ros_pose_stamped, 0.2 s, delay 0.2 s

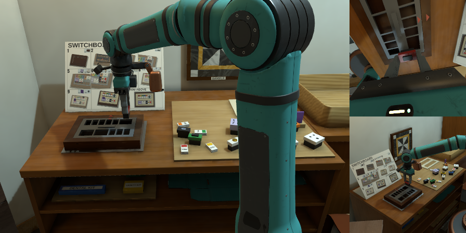R 507 427 890, 0 -1 -100, 99 15 0, 44. Camera -379 145 1318, 88 11 -46, 12 -99 -1
pose: {position: {x: 0.5072, y: 0.4272, z: 0.8899}, orientation: {x: 0.654, y: 0.757, z: -0.003, w: 0.004}}
gripper: {position: 0.0438}

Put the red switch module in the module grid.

pose: {position: {x: 0.5084, y: 0.5445, z: 0.8860}, orientation: {x: 0.653, y: 0.757, z: -0.001, w: 0.000}}
gripper: {position: 0.0342}
